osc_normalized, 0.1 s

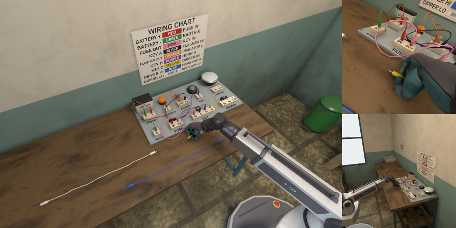R 648 329 -6, -15 29 -94, 97 23 -8, 0, tips 18 38 103, 21 58 102, 7 32 73, -8 28 66, -17 31 57. Base. Camera 187 615 841, 61 -23 -76, -38 -92 -3

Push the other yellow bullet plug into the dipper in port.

[0.003, 0.001, 0.003, 0.000, 0.000, 0.000, 1.00, 0.000, 0.000, 0.000, 0.000, 0.000, 0.000, 0.000, 0.000, 0.000, 0.000, 0.000, 0.000, 0.000, 0.000, 0.000, 0.000, 0.000, 0.000]
